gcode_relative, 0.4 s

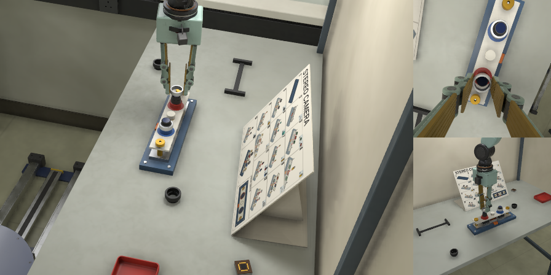R 643 371 944, 0 0 -100, -98 -18 0, 38. Base. Camera 889 -829 1851, -9 74 -67, 98 19 8

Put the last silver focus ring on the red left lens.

G91 G1 X-0.7 Y1.0 Z-4.0 A0.0 B0.0 C0.0 S0.0
